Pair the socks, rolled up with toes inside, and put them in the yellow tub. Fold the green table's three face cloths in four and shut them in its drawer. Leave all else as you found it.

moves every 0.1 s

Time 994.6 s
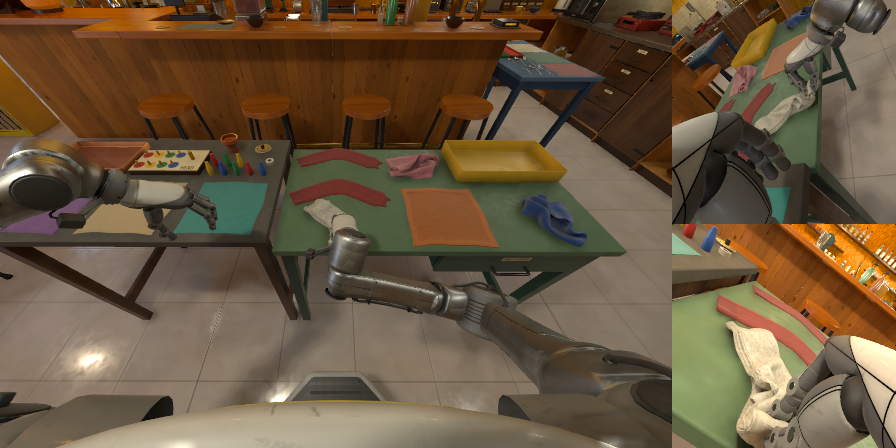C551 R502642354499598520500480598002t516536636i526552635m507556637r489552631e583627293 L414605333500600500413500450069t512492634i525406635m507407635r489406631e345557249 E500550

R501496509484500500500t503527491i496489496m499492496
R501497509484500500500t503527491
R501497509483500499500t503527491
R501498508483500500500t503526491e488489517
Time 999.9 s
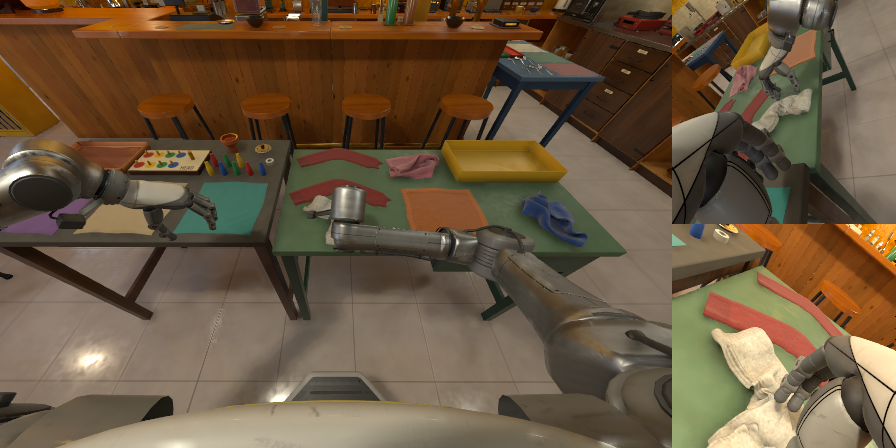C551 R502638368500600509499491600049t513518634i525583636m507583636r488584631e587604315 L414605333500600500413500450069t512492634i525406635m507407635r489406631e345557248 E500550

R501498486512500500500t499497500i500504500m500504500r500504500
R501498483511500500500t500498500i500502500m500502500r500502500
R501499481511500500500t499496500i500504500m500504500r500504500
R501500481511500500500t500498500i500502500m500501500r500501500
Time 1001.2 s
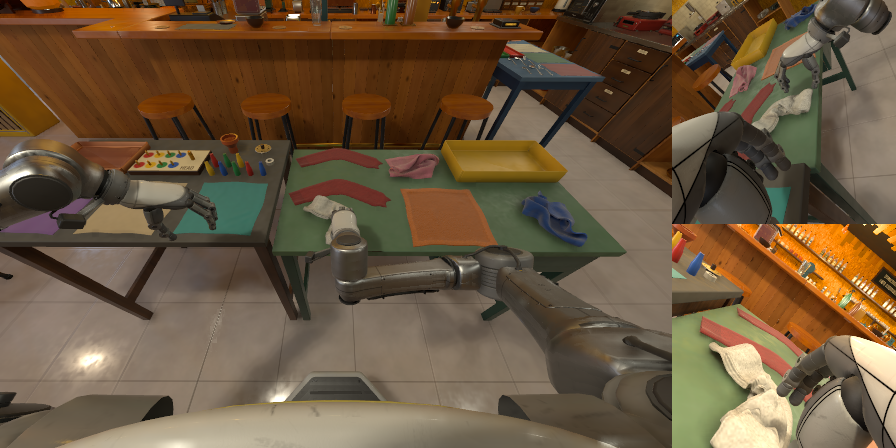C551 R502637356500593538499462593064t512511634i525591636m507591636r488592631e590611308 L414605333500600500413500450069t512492634i525406635m507407635r489406631e345557249 E500550

R500501498501501500500
R499502498502502500500t500497500i500503500m500503500r500503500
R498503497503502500500
R498506497504502500500t499496500i500504500m500504500r500504500
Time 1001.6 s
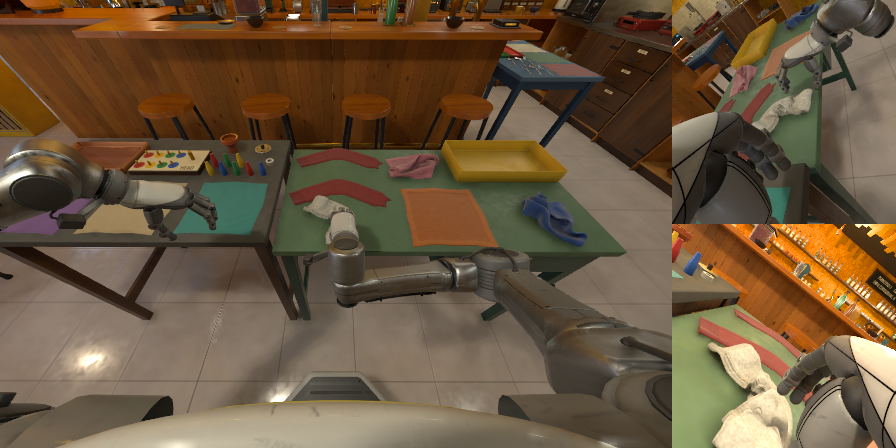C551 R501638356501592540501460592069t512509634i525594636m507594636r488594631e588612307 L414605333500600500413500450069t512492634i525406635m507407635r489406631e345557249 E500550

R497508496505503500500t499496500i500503500m500504500r500504500
R497509497505504500500t499496500i500504500m500504500r500504500
R497510496505503500500t499496500i500504500m500504500r500504500
R498512496506503500500t499496500i500504500m500504500r500504500
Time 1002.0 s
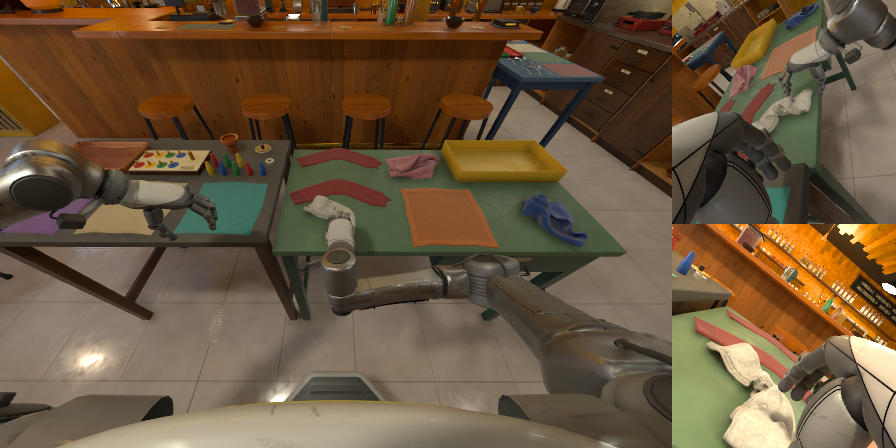C551 R500642355503589546505454589078t511504634i525598636m507598636r488599631e585616305 L414605333500600500413500450069t512492634i525406635m507407635r489406631e345557249 E500550

R498513496507504500500t499496500i500504500m500504500r500504500e491508496
R498514496508504500500t499496500i500504500m500504500r500504500
R499515496510504499500i500504500m500504500r500503500
R499517495511503499500t499496500i500504500m500504500r500504500
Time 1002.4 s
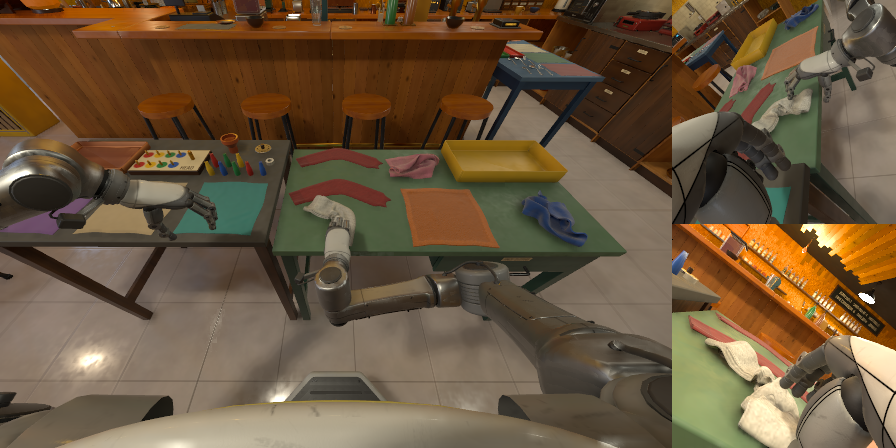C551 R499647354506583556509444582089t510499634i525604636m507603636r488604631e581620303 L414605333500600500413500450069t512492634i525406635m507407635r489406631e345557249 E500550

R499519495511503498500
R499519497510503499500m500502500
R499520498509503499500e488508495
R500518498508502499500i500501500e490507494
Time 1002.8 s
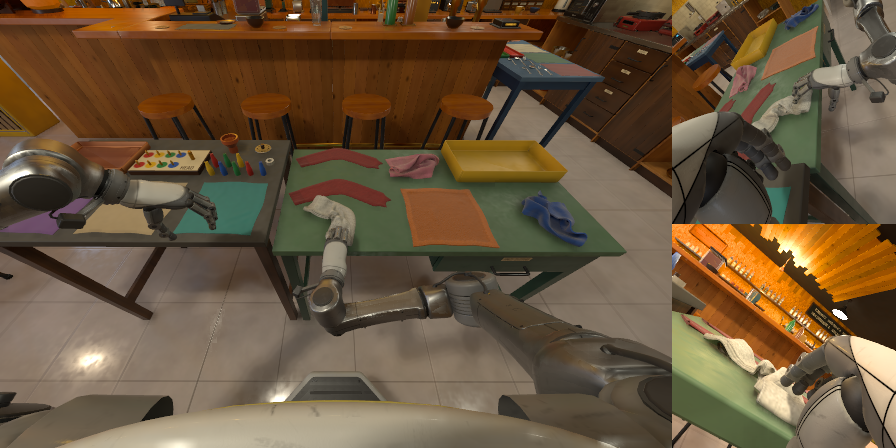C551 R498655354510573567512432572095t510496634i525606636m507606636r488607631e577624299 L414605333500600500413500450069t512492634i525406635m507407635r489406631e345557249 E500550

R501514497509501499500t500503501i500498501m500499500e493509491
R502510492510498499500t500499500i500500499r501498500e499511486
R504506487511495499500t500501499i500497500m500497500r501497500e506511483
R506503485512494499500t500502499m500496500r500495500e510508485
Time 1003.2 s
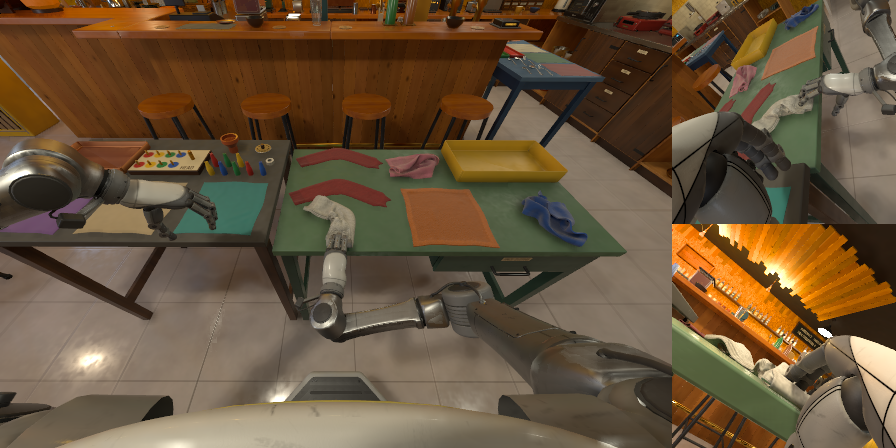C551 R499660352510563577509422562093t510496635i525606635m507606636r489605631e577628294 L414605333500600500413500450069t512492634i525406635m507407635r489406631e345557249 E500550

R506503484513493499500t500501499i500495500m500495500e510506488
R506503486514493499500t500502500m500495500r500494500e509504491
R506503488514493499500t501504500i500497500m500495500
R505502491513494499500t501507500i500496500m500495500r500494500
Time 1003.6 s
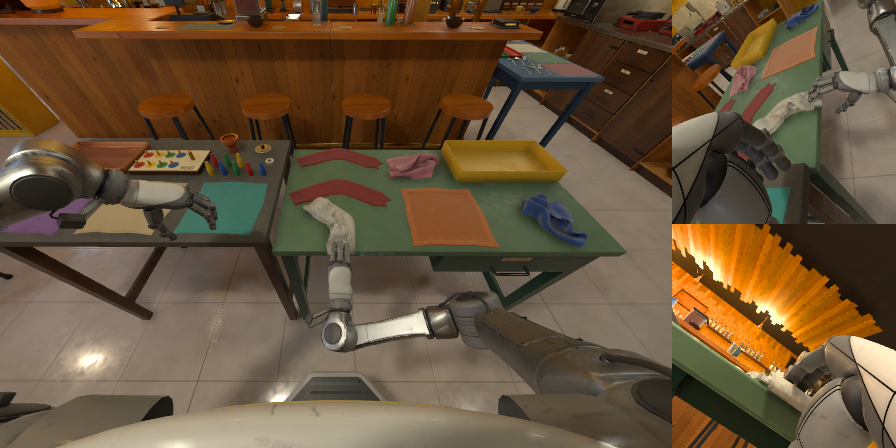C550 R500660346503546588502411546085t510499634i525601636m507600636r489599631e580630290 L414605333500600500413500450069t512492634i525406635m507407635r489406631e345557249 E500550

R503501495512496500500t501504500i500495500m500495500e500505492
R501501498512498500500t501503500m500495500r500495500e496508490
R501501499512499500500t501503500i500496500m500495500
R501500500512500500500i500495500m500495500r500495500e491507493
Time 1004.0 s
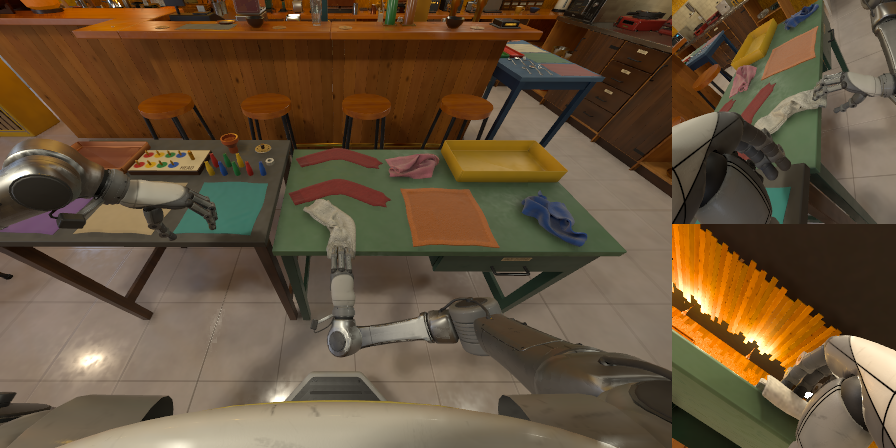C550 R501660346500530595500405530074t511505634i525596635m507594636r489593631e579632287 L414605333500600500413500450069t512492634i525406635m507407635r489406631e345557249 E500550

R501500500510500500500t501504500i500495500m500495500
R501500500508500500500t501504500i500495500m500496500r500497500e493506492
R501499501506500500500t501504500i500496500
Rt501504500e497504494
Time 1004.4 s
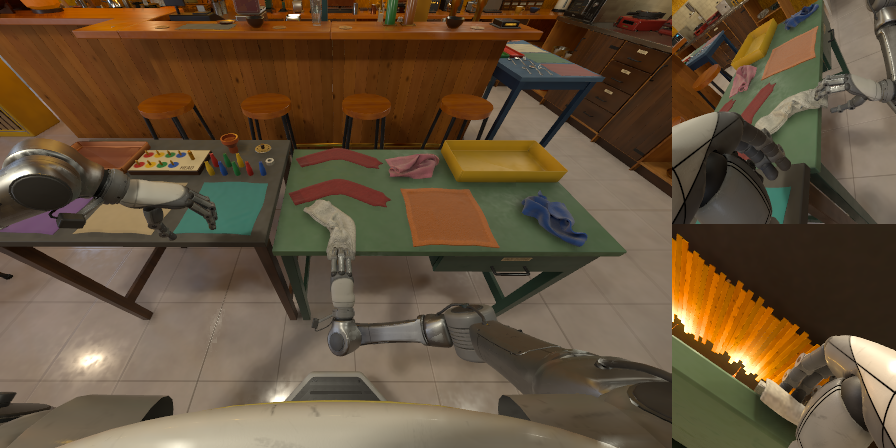C550 R501660346500518598500402518064t512510634i525590635m507590636r489590631e576634285 L414605333500600500413500450069t512492634i525406635m507407635r489406631e345557249 E500550

R501499500501500500500t500503500i500498500m500498500r500497500
Rt500509499i500495499m500496499r500494500
Rt500501500i500499500m500499500r500500501
Rr500502500
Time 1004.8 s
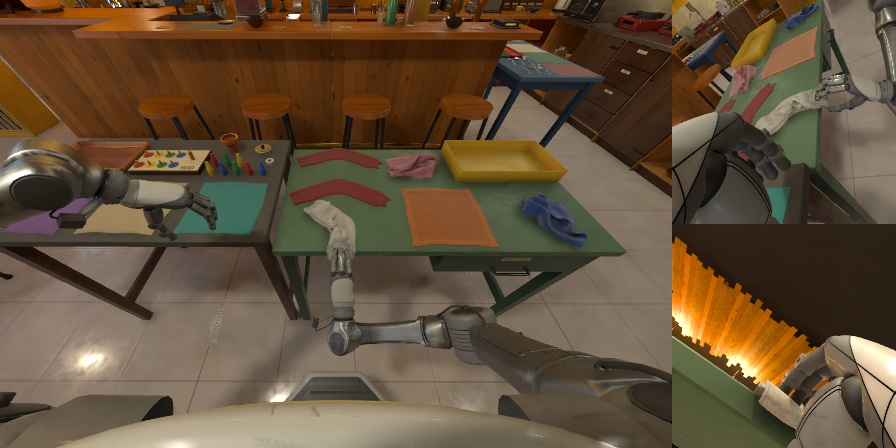C550 R501660346500517599500401517055t513516634i525588635m507588635r489586631e576635284 L414605333500600500413500450069t512492634i525406635m507407635r489406631e345557249 E500550

Rm500501500r500503500
Rm499501500
Rt500501500i500499500m499500500r500499500
R501499499501500501500t500501500m500499500
Rt500502500i500498500m500498500r500498500
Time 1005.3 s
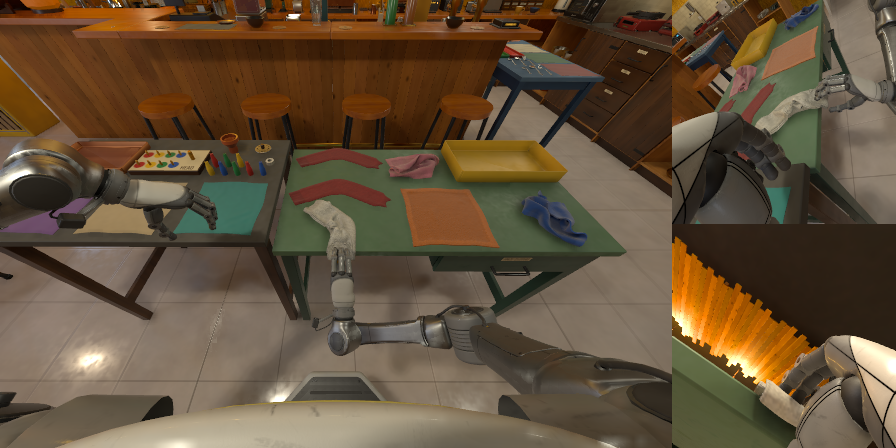C550 R501660346500517599500401517059t513514634i525589635m506589635r489588631e576635284 L414605333500600500413500450069t512492634i525406635m507407635r489406631e345557249 E500550

R500499499502500500500t500502500i500499500m500499500r500497500
R500499499503500500500t500507500i500496500m500498500r500495500
R500499498503500500500t500502500i500497500m500497500r500498500
R501498498503500500500t501504500i500495500m500495500r500497500e497503495
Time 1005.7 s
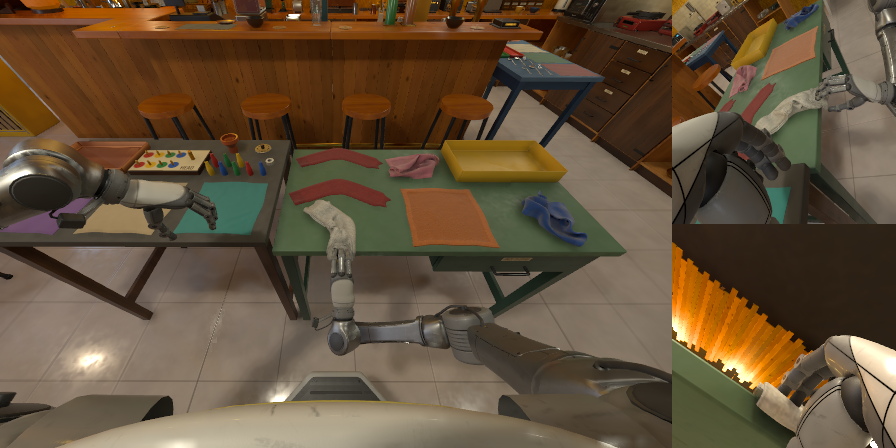C551 R501659346500513599500401513052t513518634i525586636m506587636r489585631e575635284 L414605333500600500413500450069t512492634i525406635m507407635r489406631e345557249 E500550

R501498498503500500500t500503500i500495500m500495500r500497500
R501498499503500501500t501504500i500495500m500495500r500495500
R500498499503500501500t501504500i500495500m500495500r500495500
R500497499503500500500t500501500i500498500m500499500r500495500e498503497
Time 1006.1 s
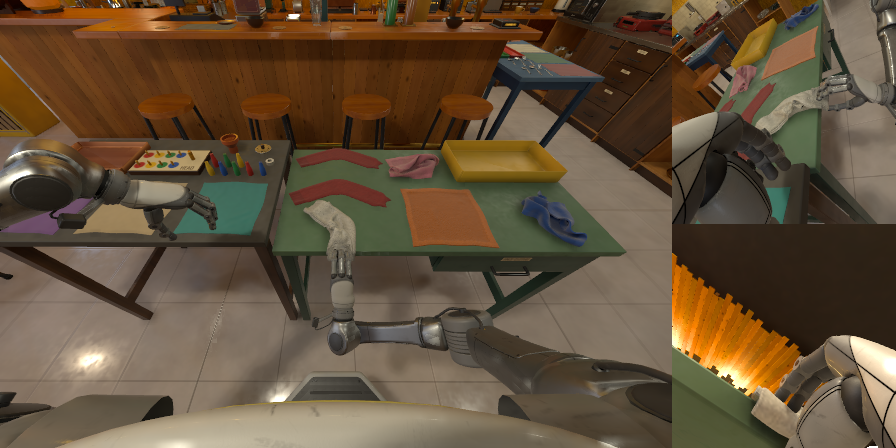C550 R501659346500509600501400509043t514522634i525581636m506581636r489580631e574636282 L414605333500600500413500450069t512492634i525406635m507407635r489406631e345557249 E500550

R501497499t500506499i500496499m500498499r500495500
R502497499502500500500t500501500i500497500m500497500r500498500
R501496499t501504500i500495500m500495500r500496500
R500496499i500496500m500495500r500495500
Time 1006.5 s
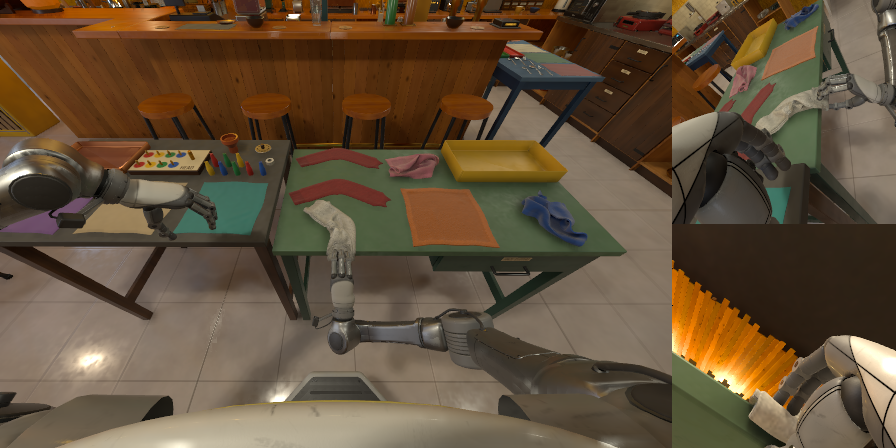C550 R501657346500506600501400506036t514525634i525577635m506578635r489575631e574636282 L414605333500600500413500450069t512492634i525406635m507407635r489406631e345557249 E500550

R501496499501500500500t501504500i500495500m500495500r500495500
R501496499t501503500i500495500m500495500r500495500
R501496499t501503500i500495500m500495500r500496500
R501496499t501505500i500495500m500495500r500495500
